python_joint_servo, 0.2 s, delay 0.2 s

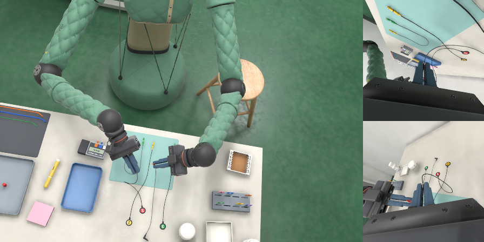R joints 53 32 -37 100 -133 64 -138, 962 -138 159, 73 44 -52, 23 -88 -42, 5. L joints 59 12 -34 75 -97 88 -40, 934 -54 123, -5 -77 -63, 99 4 -13, 5. Torso joints 542. Camera 1340 -192 1465, -40 17 -90, 8 99 15
right.servo_j([0.923, 0.553, -0.643, 1.738, -2.320, 1.118, -2.414])
right.gripper.move(0.005)
left.servo_j([1.031, 0.209, -0.601, 1.305, -1.694, 1.541, -0.699])
left.gripper.move(0.005)
torso.move(0.542)

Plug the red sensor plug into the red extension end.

right.servo_j([0.949, 0.536, -0.648, 1.704, -2.301, 1.108, -2.440])
right.gripper.move(0.000)
left.servo_j([1.027, 0.166, -0.543, 1.243, -1.637, 1.564, -0.457])
left.gripper.move(0.000)
